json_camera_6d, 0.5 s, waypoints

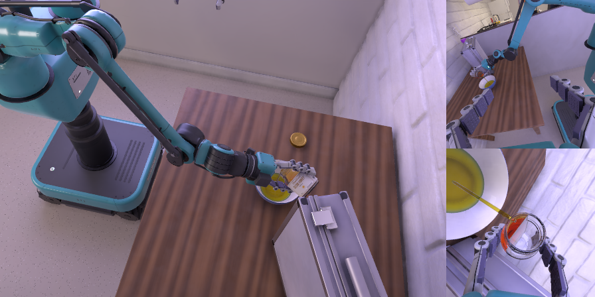R 222 89 972, 90 24 35, 42 -67 -61, 67. L -78 -422 1010, -17 98 -11, -98 -16 9, 116. Camera 1005, 7 -52 -85
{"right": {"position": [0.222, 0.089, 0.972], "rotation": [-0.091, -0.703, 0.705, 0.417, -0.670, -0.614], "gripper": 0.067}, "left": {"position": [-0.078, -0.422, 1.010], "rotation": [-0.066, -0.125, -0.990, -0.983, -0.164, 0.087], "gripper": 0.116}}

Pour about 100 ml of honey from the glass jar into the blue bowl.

{"right": {"position": [0.221, 0.088, 0.971], "rotation": [-0.090, -0.703, 0.706, 0.416, -0.670, -0.614], "gripper": 0.058}, "left": {"position": [-0.078, -0.422, 1.010], "rotation": [-0.067, -0.125, -0.990, -0.983, -0.164, 0.088], "gripper": 0.116}}
